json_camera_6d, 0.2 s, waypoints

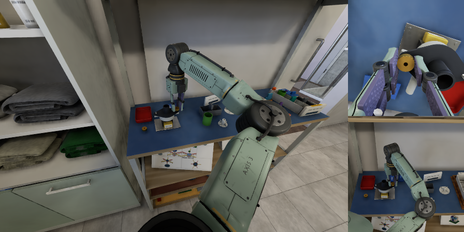R 13 -46 609, 0 78 62, -86 32 -40, 24. Camera 451, 0 -78 -63
{"arm": {"position": [0.013, -0.046, 0.609], "rotation": [0.512, 0.536, -0.671, -0.859, 0.320, -0.399], "gripper": 0.024}}

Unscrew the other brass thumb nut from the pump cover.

{"arm": {"position": [0.013, -0.046, 0.609], "rotation": [0.579, 0.509, -0.637, -0.815, 0.362, -0.452], "gripper": 0.019}}
